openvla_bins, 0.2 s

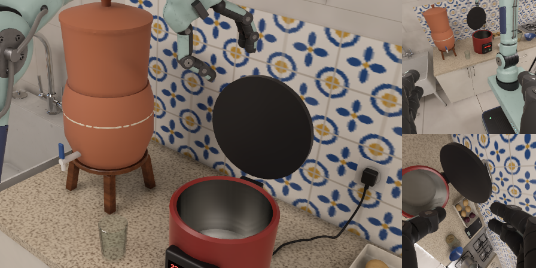R 52 -153 995, 51 60 62, 77 -64 -1, 70, tips 0 -49 177, 15 44 178, -15 44 178. L -788 -10 500, 65 19 74, 60 47 -65, 152, tips 0 92 177, 15 -91 178, -15 -91 178. Camera 901, 6 -87 -48

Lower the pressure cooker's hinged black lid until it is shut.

146 124 148 107 122 112 116 128 129 128 128 128 128 128 128 128 128 128 128 128 128 128 255 128 128 128 128 128 128 128 128 128
